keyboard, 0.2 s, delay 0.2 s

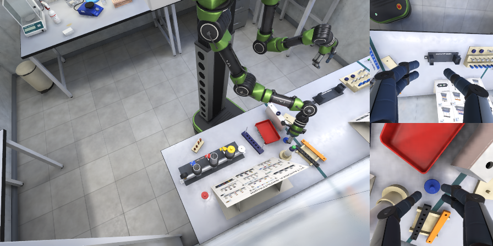R 509 1163 505, 0 100 0, 48 0 88, 38, tips 0 -28 145, 12 27 147, -12 27 146. L 717 948 879, 17 98 -11, 92 -12 36, 48, tips 0 33 145, 12 -32 147, -12 -32 146. Base. Camera 1218, -9 87 48, 99 10 0

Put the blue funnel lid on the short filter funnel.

R> x1
